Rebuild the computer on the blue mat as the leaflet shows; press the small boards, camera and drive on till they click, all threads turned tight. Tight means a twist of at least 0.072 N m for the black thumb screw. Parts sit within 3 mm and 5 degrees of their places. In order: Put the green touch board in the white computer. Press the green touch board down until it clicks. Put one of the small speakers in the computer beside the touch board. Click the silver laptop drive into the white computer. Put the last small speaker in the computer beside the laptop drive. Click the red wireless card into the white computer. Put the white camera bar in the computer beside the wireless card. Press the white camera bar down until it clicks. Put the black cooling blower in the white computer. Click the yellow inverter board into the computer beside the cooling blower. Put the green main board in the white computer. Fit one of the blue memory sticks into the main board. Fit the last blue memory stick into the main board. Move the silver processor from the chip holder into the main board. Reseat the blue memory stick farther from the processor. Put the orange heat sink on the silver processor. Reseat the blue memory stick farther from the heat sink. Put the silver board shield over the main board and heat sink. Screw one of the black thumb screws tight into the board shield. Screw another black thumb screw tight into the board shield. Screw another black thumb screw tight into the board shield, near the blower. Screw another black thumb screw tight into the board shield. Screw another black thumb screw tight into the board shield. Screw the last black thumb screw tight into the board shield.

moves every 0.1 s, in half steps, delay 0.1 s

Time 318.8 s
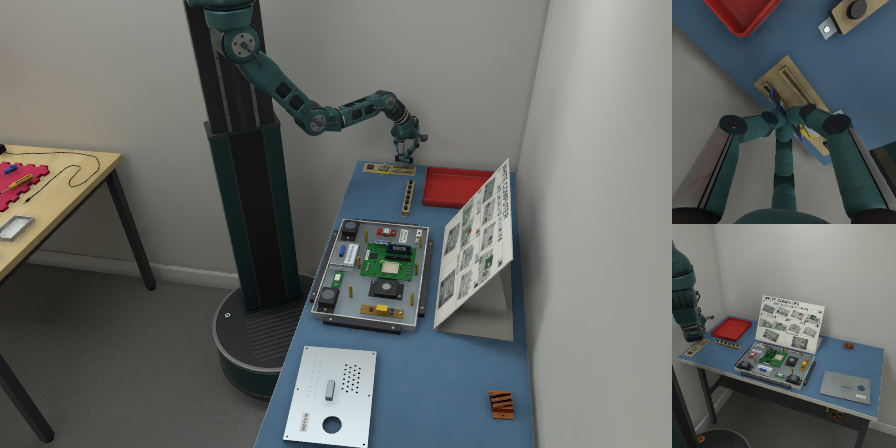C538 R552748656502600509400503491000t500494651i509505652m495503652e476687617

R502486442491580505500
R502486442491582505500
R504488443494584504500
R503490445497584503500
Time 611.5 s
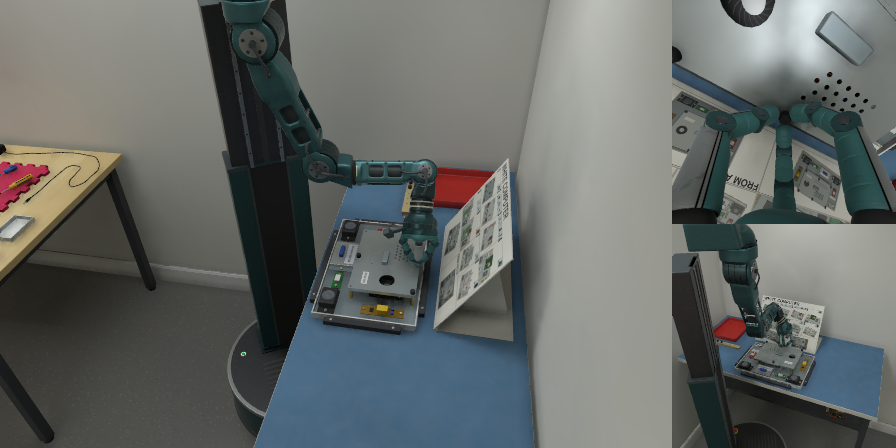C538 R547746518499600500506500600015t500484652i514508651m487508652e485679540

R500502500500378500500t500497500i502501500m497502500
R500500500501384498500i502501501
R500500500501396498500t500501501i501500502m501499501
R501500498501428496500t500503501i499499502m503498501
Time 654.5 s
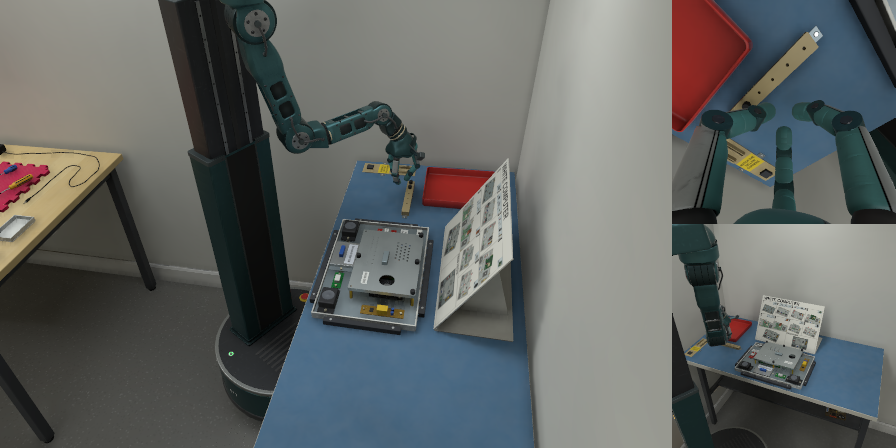C538 R544740611500600499400500492022t500481652i516509652m483510653e466682582

R503502495
R502500496
hold
hold
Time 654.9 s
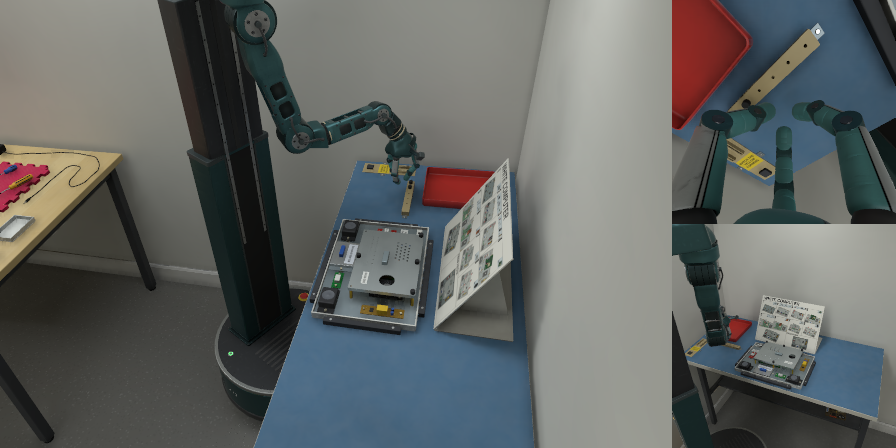C538 R544740611500600500400500492022t500481652i516509652m484510653e466682583

R501500504
R513504515500498500500
R525510531500494500500
R536518543500492500500
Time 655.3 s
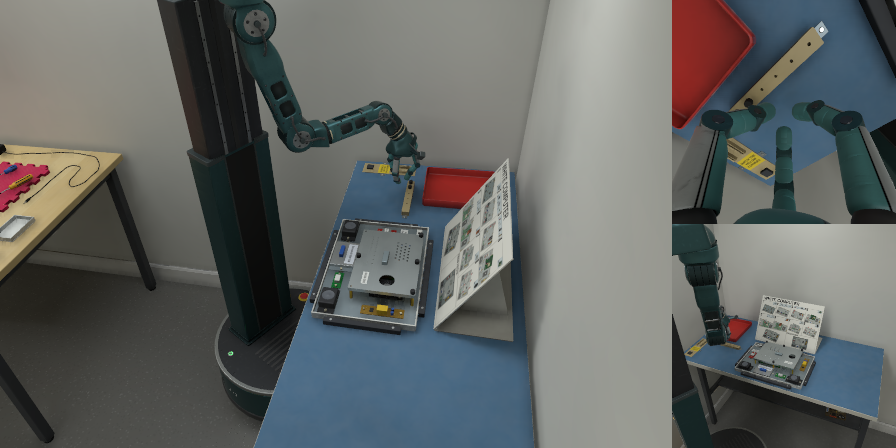C538 R545740613500600500400500491022t500481652i516509652m484510653e467682583

R537524548500492500500
R532528541500494500500
R523530531502496499500
R514532517
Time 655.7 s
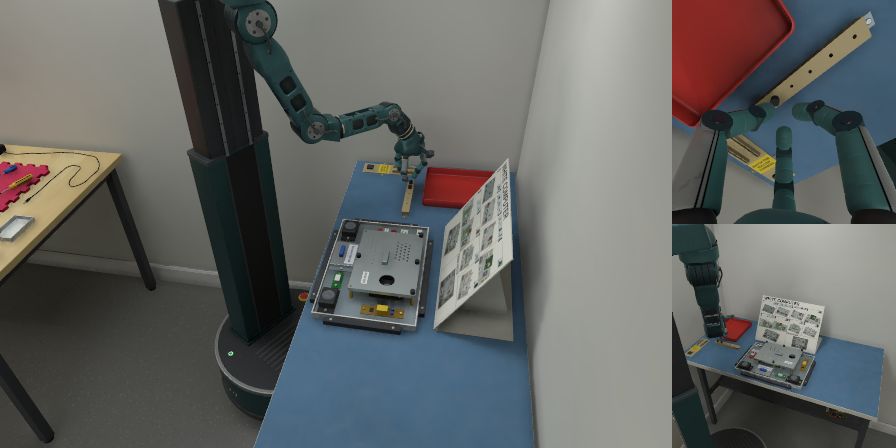C538 R552746622499600499401499487022t500481652i516509652m484510653e476678589

R506532508502498499500
R501522502
hold
hold
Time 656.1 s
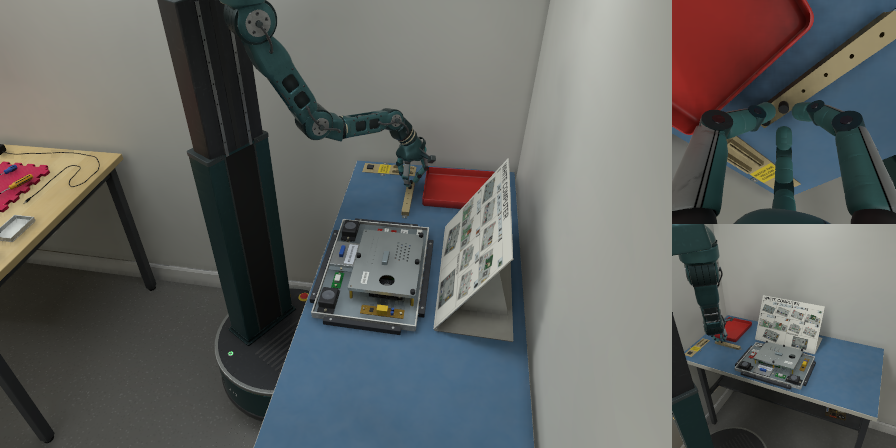C538 R553751623500600500401500485022t500481652i516509652m484510653e479677591

hold
R500512497
R502524496t500503500i498499500m502499500
R503524497t500505500i496498500m504497500
R502516499t500505500i496498500
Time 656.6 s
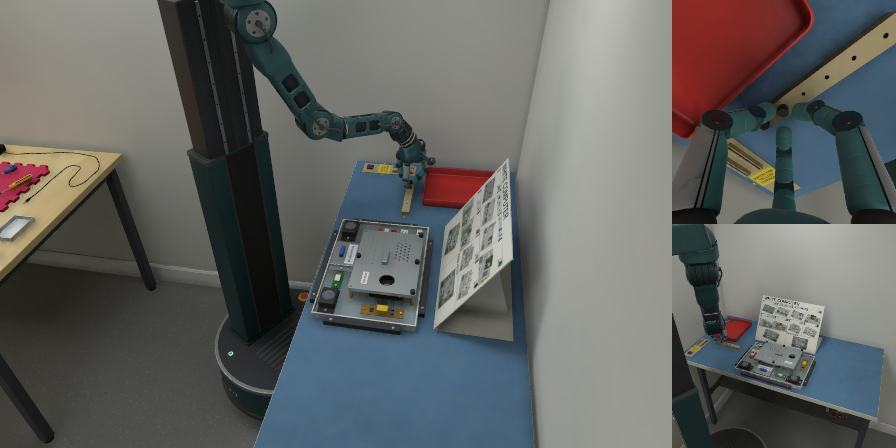C538 R553753623500600500401500485021t500481652i516509652m484509653e480676591

Rt500505500i496497500m505497500
Rt500505500i496497500m505497500
Rt500502499i496498498m504498498
Rt500505497i493496496m507496496
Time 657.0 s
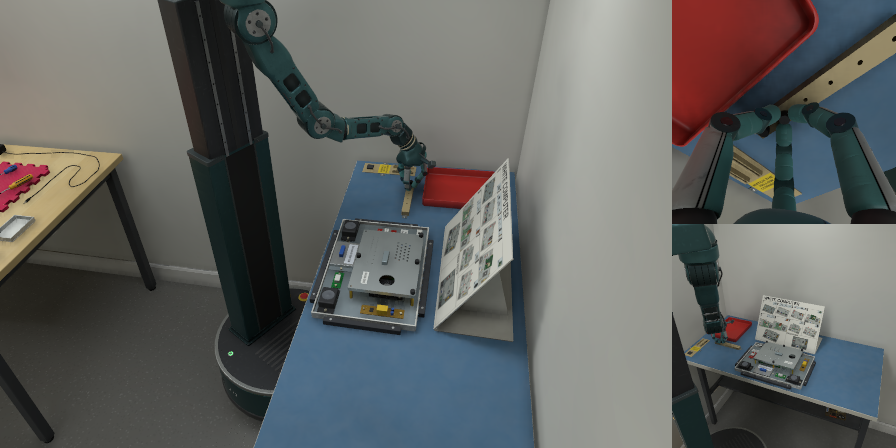C538 R554755623500600500401500485011t500487653i512507653m488507653e481676592

Rt500508495i489494493m511494493
hold
hold
R500484500
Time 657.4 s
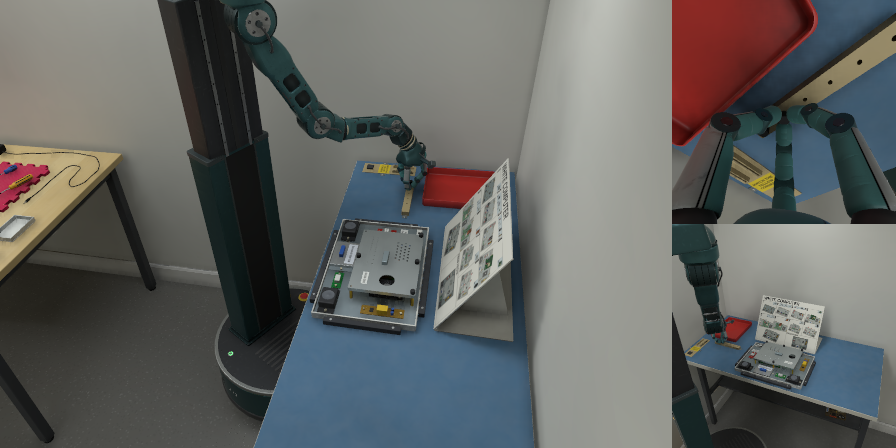C538 R554756623500600500401500485008t500488652i511506652m489506652e481676592

R499466498
R494458492499502498500
R489460480499506498500
R475470461498510501500
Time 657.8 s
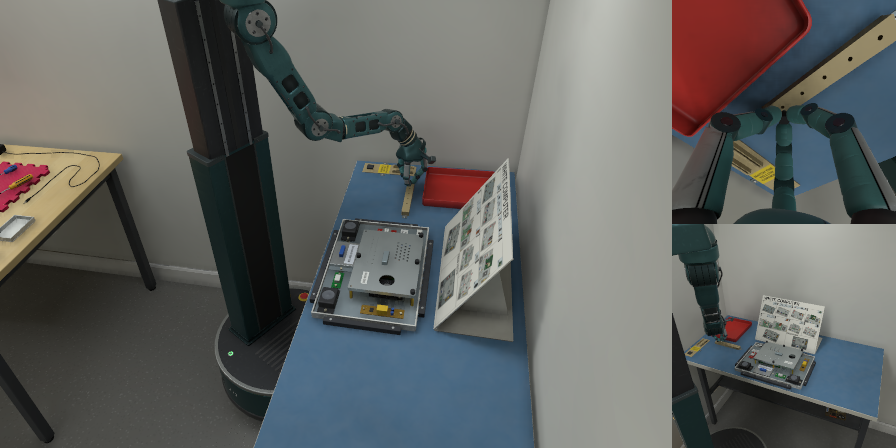C538 R553750622501600500401501486008t500488652i511506652m489506652e478677590

R466474440501514502500
R454480422500516500500
R447480411500520500500
R445482408498522501500
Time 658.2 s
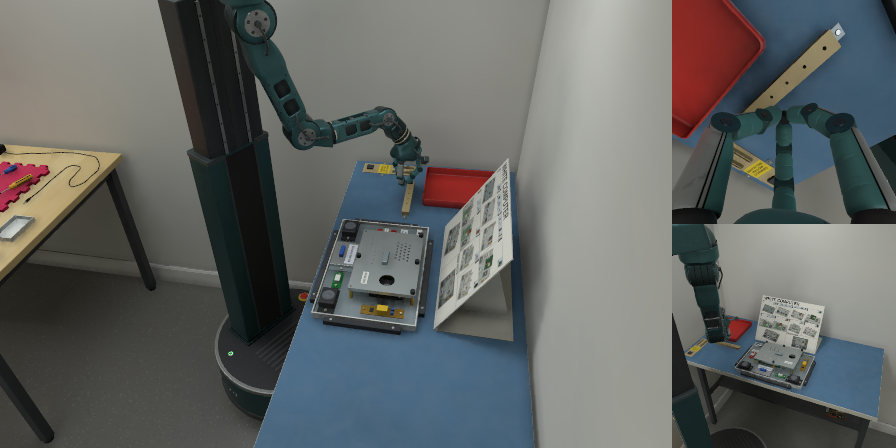C538 R547744611501600500400501495008t500488652i511506652m489506652e468681584

R444484407498522501500
R444486407498522501500
R444486407498522501500
R445486405498520501500
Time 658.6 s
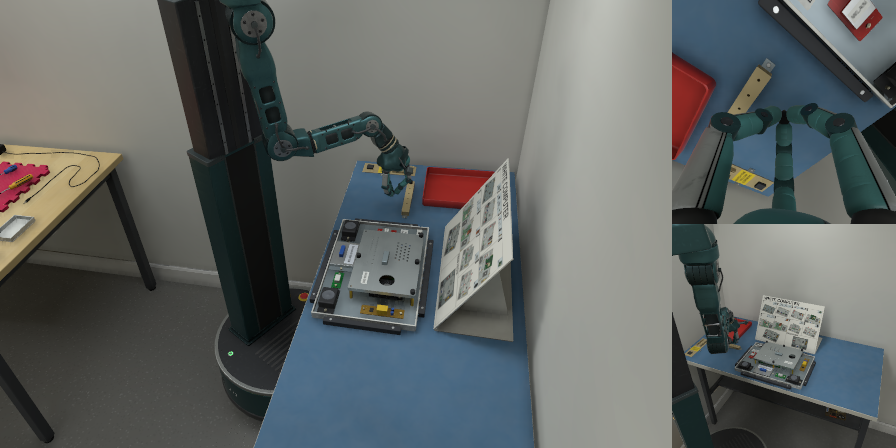C538 R535741592501600500401501510008t500488652i511506652m489506652e454684576

R445488405498520501500
R444490406498522501500
R445492408498522501500
R450496417500520500500
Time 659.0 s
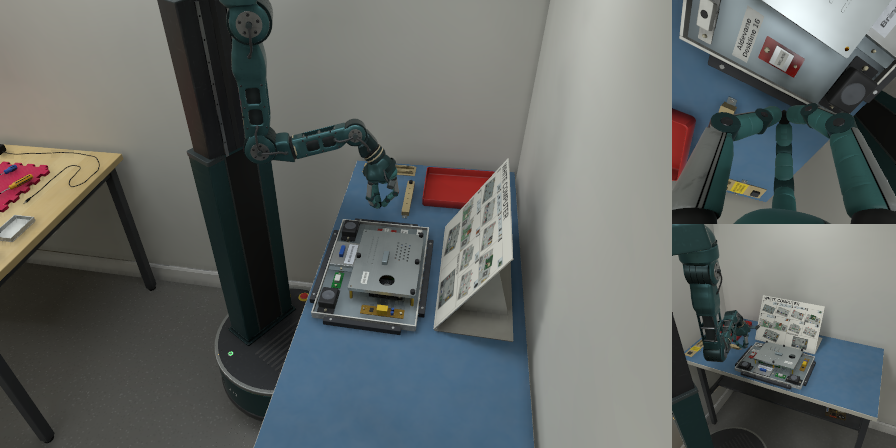C538 R524738573500600500403500525008t500488652i511506652m489506652e441684574

R456500428500516500500
R467508444497512500500
R478516461497508500500
R489518480
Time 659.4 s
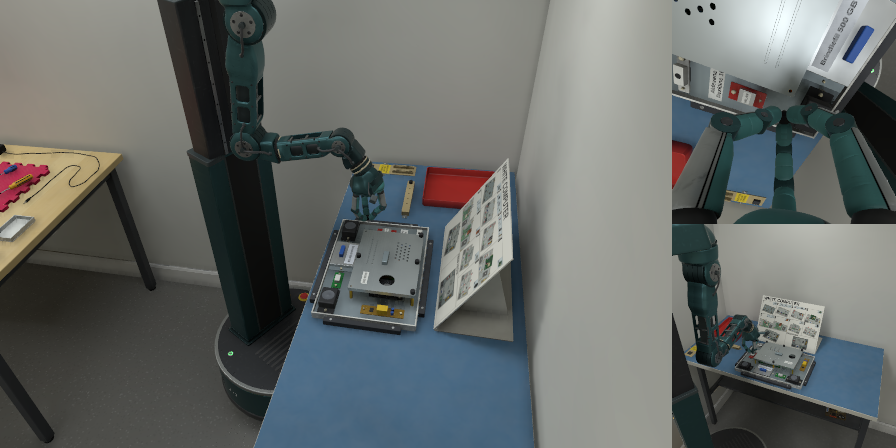C538 R515738558501600501407500537008t500488652i511506652m489506652e433683578

R496514493498502501500
hold
R503502500
hold
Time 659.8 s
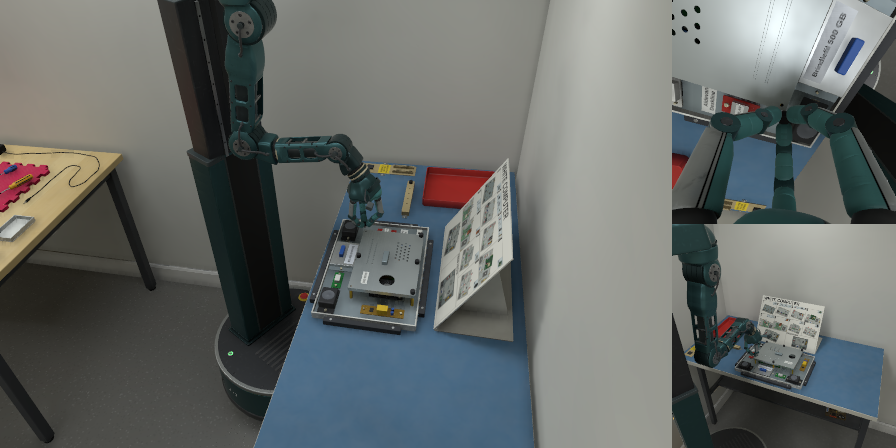C538 R513741555500600500408500539008t500488652i511506652m489506652e433683579

hold
R500500500
hold
R500502500
R502510499
R503516497
R503516497
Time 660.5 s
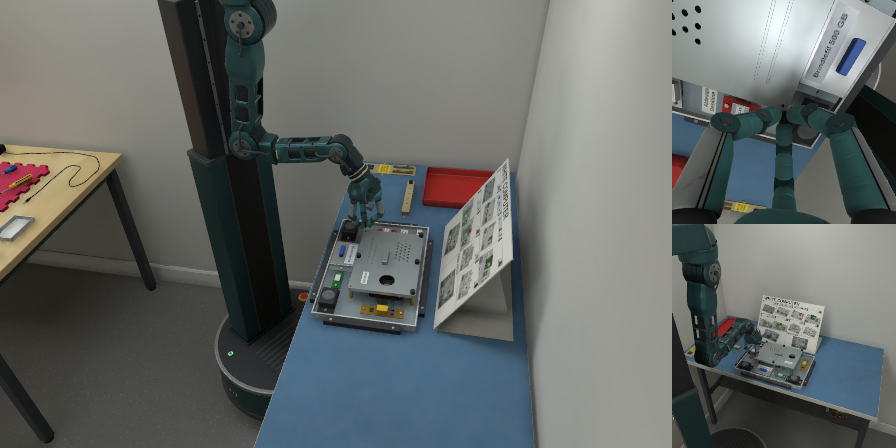C538 R513742555500600500408500538008t500488652i511506652m489506652e433683578

R502512499
R500508500
R500506500
R500504500
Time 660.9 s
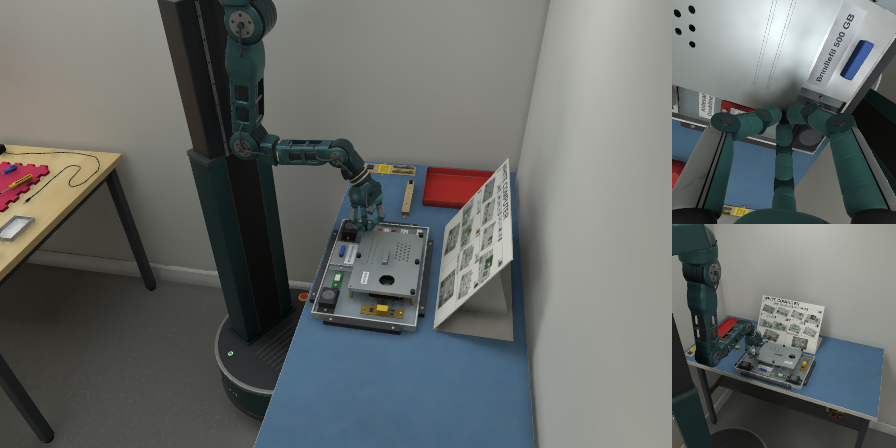C538 R514744555500600500408500539008t500488652i511506652m489506652e434683578

hold
hold
R500502500502508499500i490494494m511493493
R500504500502520499500t500508496i489493494m511492493
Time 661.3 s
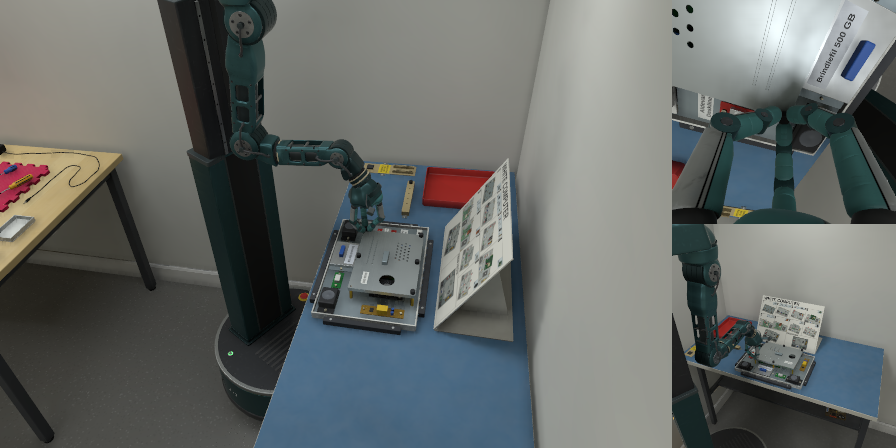C538 R514745555500600500408500538008t500488652i511506652m489506652e434683578

R500504500500548500500m512492493
R500504500501574502500t500509496m512492493
R500504500501592502500i489493493m512492492
R500502500501606502500i489493493m511492492
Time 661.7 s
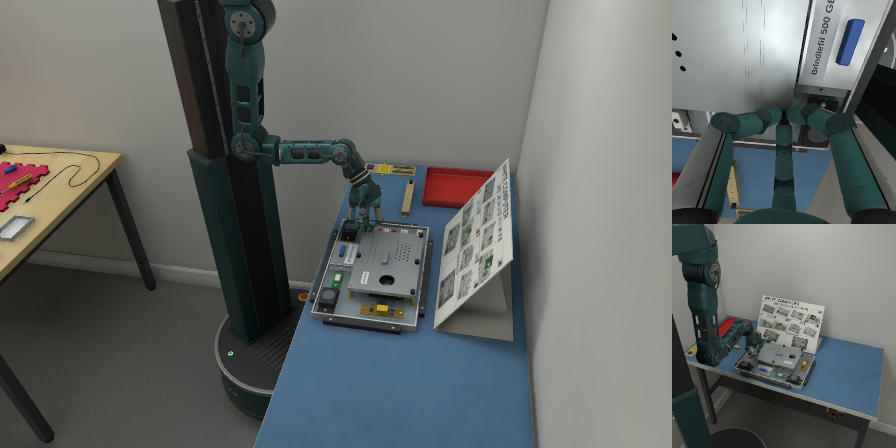C538 R514745555501600501424500564008t500488652i511506652m490506652e435683577

R500502500500618503500m511492493
R500502500498622501500
R500502500498622501500t500505497i493496496m507495496
R500502500501622502500t500501500i499499500m501499500
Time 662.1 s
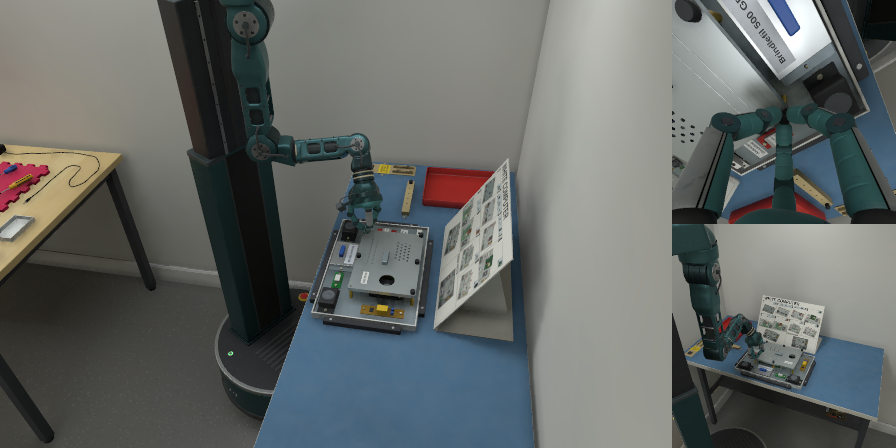C538 R514745555501600501492499600008t500488652i511506651m490506651e446684575

R500502500503586503500t500499500i501500500m499500500
R500504500500500503500t500498500i501501500m499501500
R500504500500422503500t500498500i501501500m498501500
R498502501500384500500t500498500i502501500m497501500
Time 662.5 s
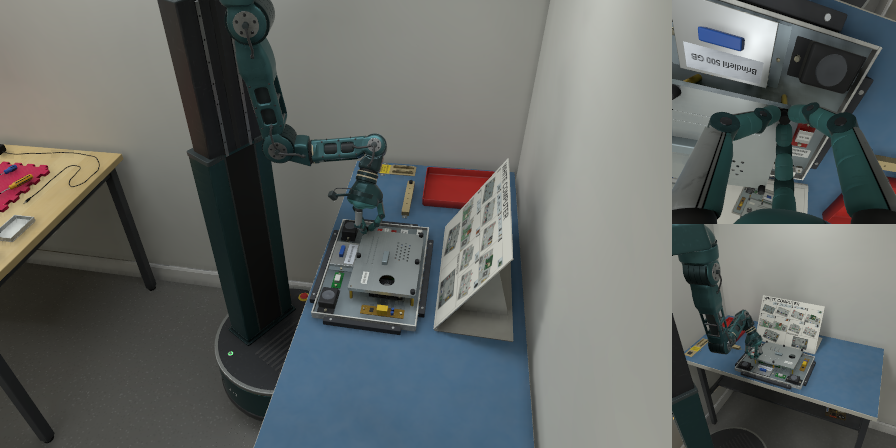C538 R514746555501600500541499591011t500486652i513507652m489507652e455684574

R497500500500378500500t500494500i504503500m495503500
R497502500500378500500t500493500i505503500
R499502498499382498500t500493500i503502500
R500500500500392497500t500497501m498501501
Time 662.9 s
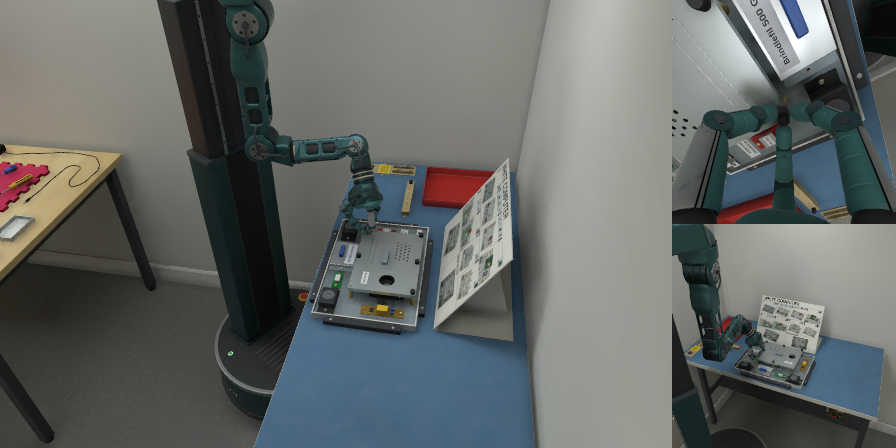C538 R514746555499600501460499592020t500482652i516509652m485509652e442684575

R500500500500404497500t500498501m500500501
R502500499500428497500t500505501i496498500m503498500
R500500500500456497500t500504500m504497500
R500502500500484500500t500504500m505497500
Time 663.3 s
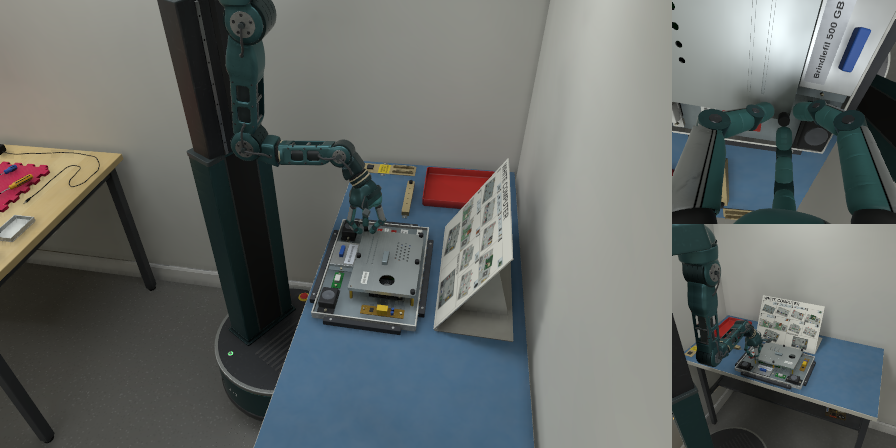C538 R514746555500600500412500547023t500480652i517510652m484509653e434683578

R500502500500506500500t500505500i496498500m504498500
R500500500500538500500
R497502500501566502500t500501500m503498499
R500502500501586502500t500503498i494497497m507496496
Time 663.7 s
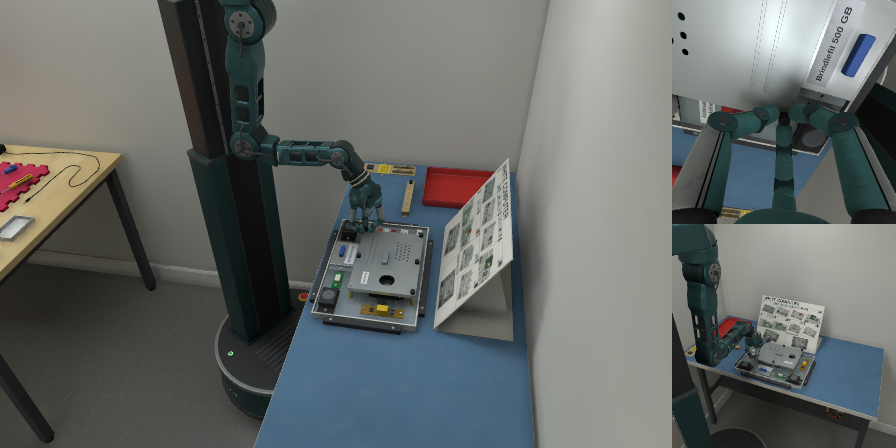C538 R514746555500600500413500549012t500486652i512507652m488507653e434683578

R500502500501602502500t500507496i490494494m512493493
R502502499498614501500t500509495i489493492m513493492
R502500499498622501500
R502500499500622500500t500506497i493496496m509495495
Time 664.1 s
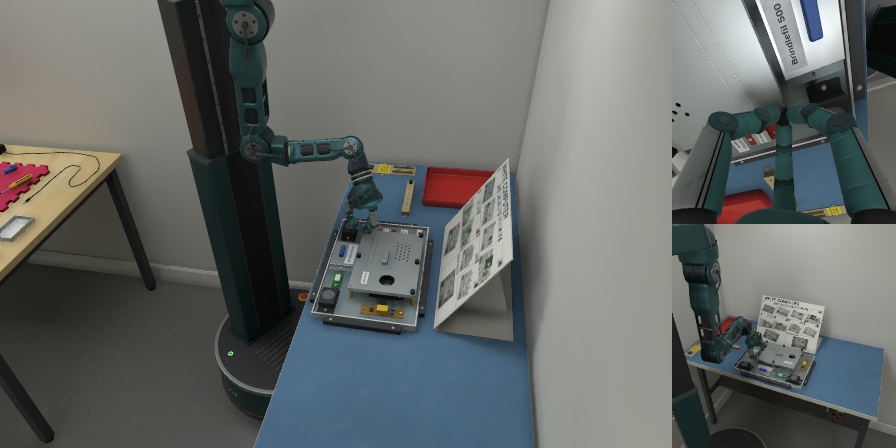C538 R514746555500600501464499593008t500487651i510506651m490506652e441684575

R502500496500622500500t500502499i498499499m503498498
R500500497501606502500t500499500i501500500m499500500
R499500498500528503500i501501500m498501500
R499500498501440502500t500498500i502501500m498501500
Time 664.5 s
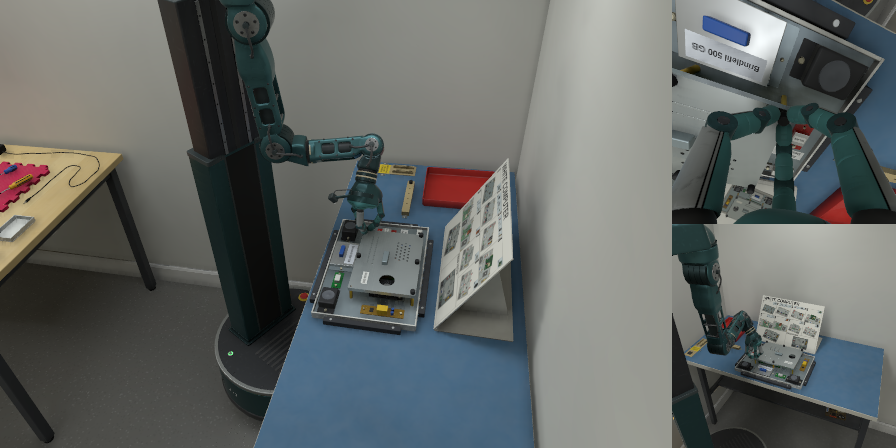C538 R514746555501600500544500590010t500486651i511507651m489506652e455684574

R498500501501388502500t500497500m498501500
R498500501500378500500t500496500i503502500m496502500
R498500501500376500500i502501500m496502500
R500500500502378499500t500499500
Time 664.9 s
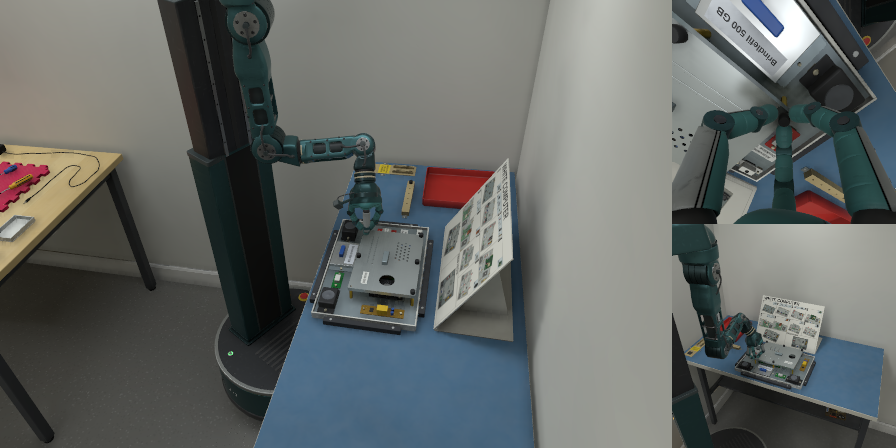C538 R514746555499600500488500599015t500483651i514508651m487508652e446684575

R502500499500388497500i501501501m498501501
R502500499500400497500t500499501
R503500500500418497500t500502502i498499501m503498501
R503500500500448497500t500502501i497498500
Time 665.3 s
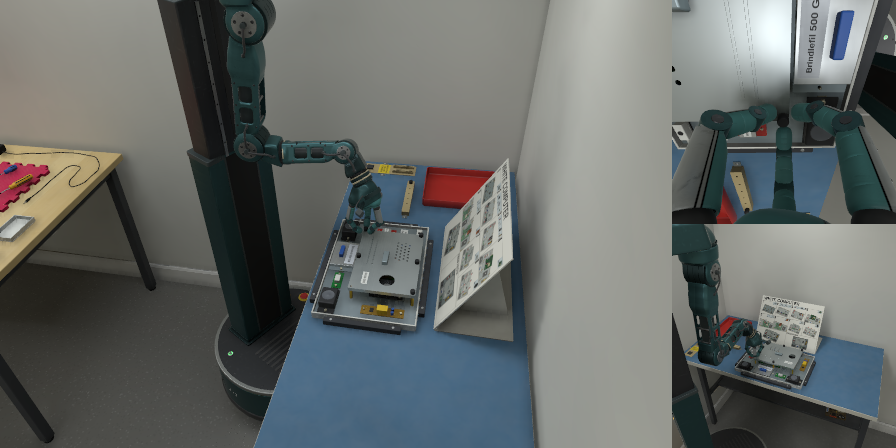C538 R513746555499600500421499561020t500482651i516509652m484509652e435684577

R500500500500476497500t500503501i496498500m504497500
R500502500502500499500t500501500i498499499m502499499
R500502500502528499500t500504498i493496497m506497497
R500502500500558500500t500508496i489493494m510494494
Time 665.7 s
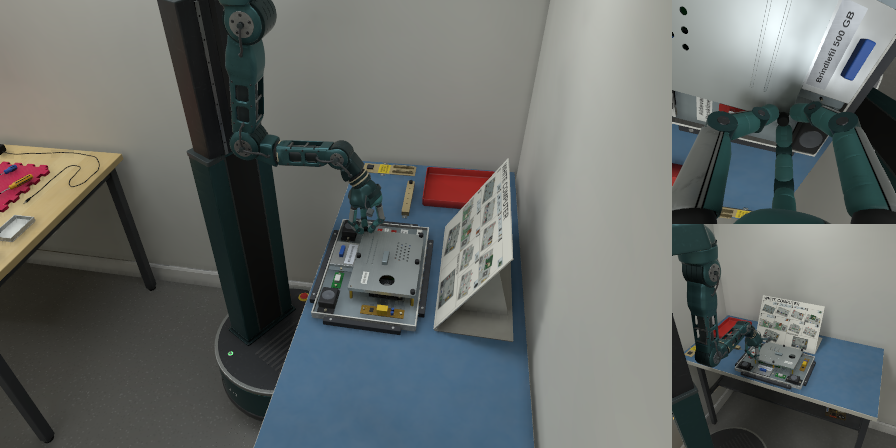C538 R514746555500600500409500541014t500485652i514508653m487507653e434683578

R500500500500580500500t500509495i487493492m512493492
R502500499500598500500i491495494m510494494
R502500499500612500500t500509496i490494494m511494494
R502498499500620500500
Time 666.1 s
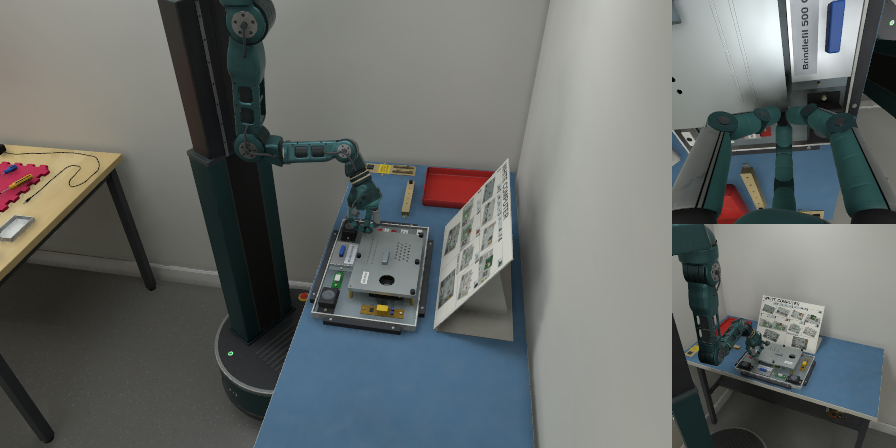C538 R513746555500600501441500581008t500487651i510506650m489506651e437684576

R502498499501622502500t500507497i491495496m510494495
R502500499501622502500t500503499i496498498m505497498
R502500499500620503500t500499500i500500499m500500499
R502500499500554503500t500499500i501500500m499501500
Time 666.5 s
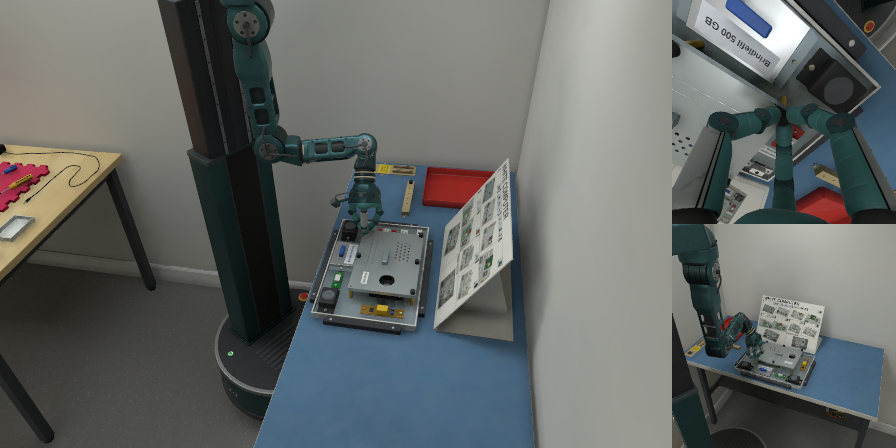C538 R514746555501600500522499598008t500487651i510506651m489506651e451684575

R500500497501462502500t500498499i501501499m498501499
R498500501503398500500t500497499i501500499m498501500
R497500500500380500500t500497500i501501499m497501500
R498500501500378500500
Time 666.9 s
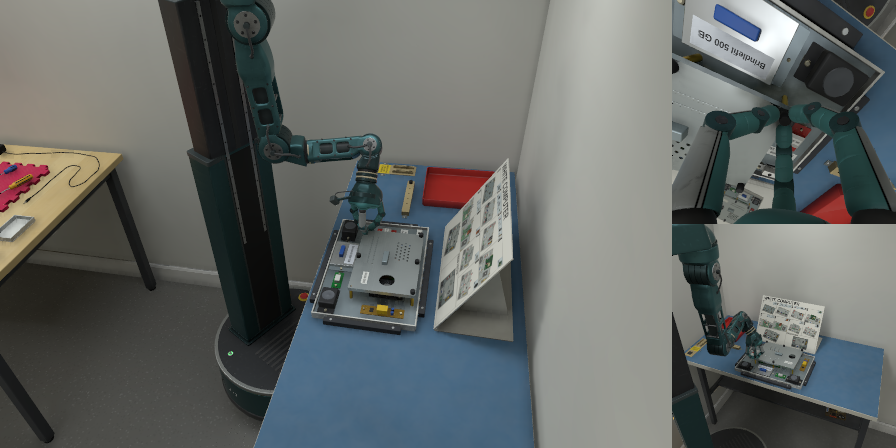C538 R514746555500600501515499599013t500485651i513508651m488507651e450684575

R498500501500378500500i502501501m498501501
R500500500500386497500t500498501i502501501m498501501
R502500499500396497500t500498501i503502501m497502501
R502500499500412497500t500500502i500500502m501499501
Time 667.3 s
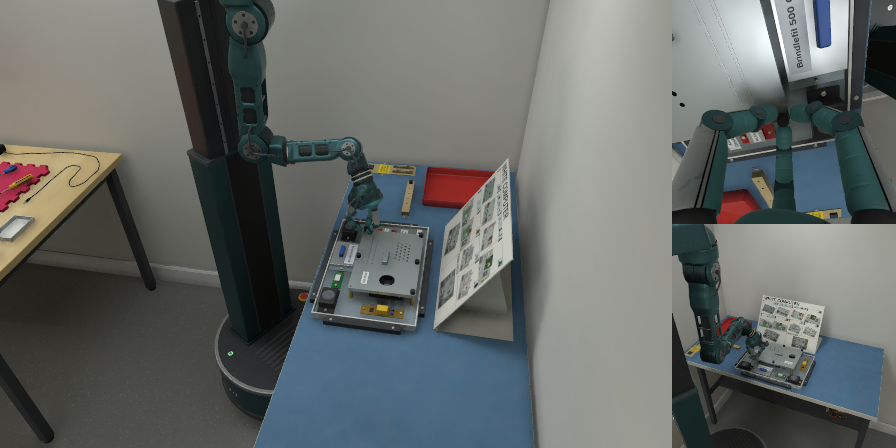C538 R513746555499600500436499577017t500483651i514508651m485508652e437684576

R500500500500438497500t500502501i498499501m503498501
R500500500500466497500t500503501
R500502500502486499500t500505500i496497500m504498500
Rt500503498i495497497m504497497
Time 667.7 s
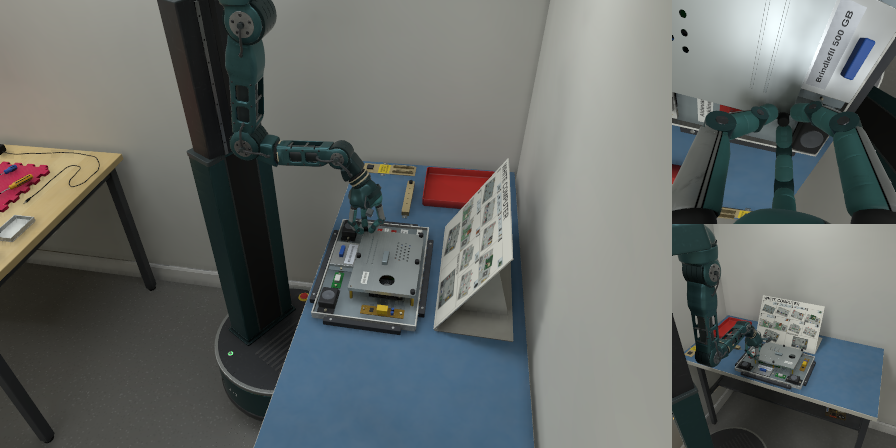C538 R514746555500600500408500540016t500484652i515508653m487508653e434683578

Rt500506496i490494494m509495494
Rt500509495i486492491m513493492
R503500500500502500500m511493493
R502498499500508500500t500508496
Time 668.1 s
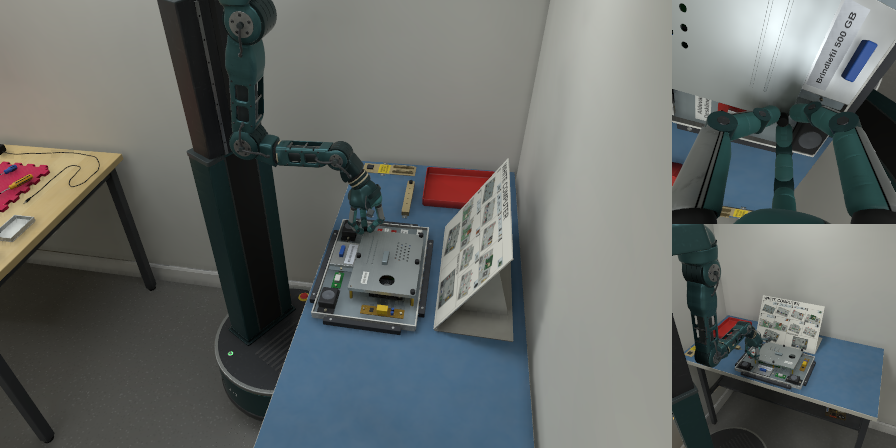C538 R513746555500600500408500539012t500486651i514508652m489506651e433683579

R500500497500522500500m510494494
R499500498500550500500
R499500498500578500500
R499500498500598500500i493496497
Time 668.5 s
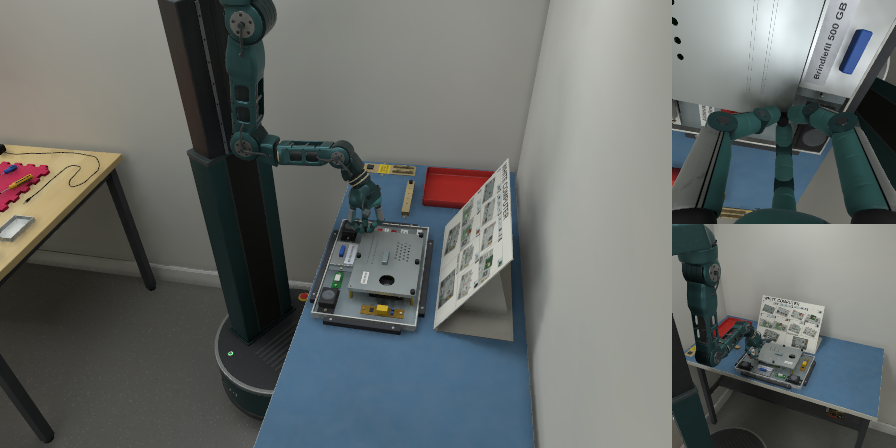C538 R513746555500600501416500554008t500487651i510506650m489506651e434683578

R499500498498610501500
R500498497500618503500t500508496i494496497m511493493
R500498497501622502500
R500500497501622502500t500504498i497498498m506496497
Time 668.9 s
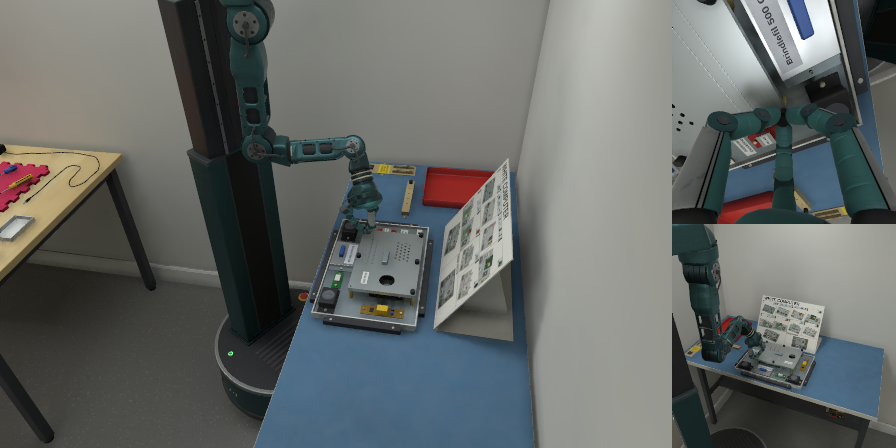C538 R513746555501600501475500597008t500487651i510506650m489506651e443684575

R499500496500622503500t500499500i499500500m500500501
R497498497500570503500i501500500m499501500
R497500497500480503500t500498500m498501500
R497502500501408502500t500497500i501500499m498501499
